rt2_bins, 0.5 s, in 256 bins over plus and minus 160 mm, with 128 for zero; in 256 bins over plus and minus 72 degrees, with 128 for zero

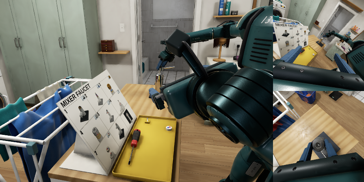R 488 -561 202, 46 -27 -85, -49 -87 1, 41. L 340 282 382, 34 -92 -19, -86 -39 33, 110. Base. Camera 332 667 508, 24 -90 -36, -97 -24 -3

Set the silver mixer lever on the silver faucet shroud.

0 132 126 126 128 128 128 183 128 128 128 128 128 128 0 128 128 128
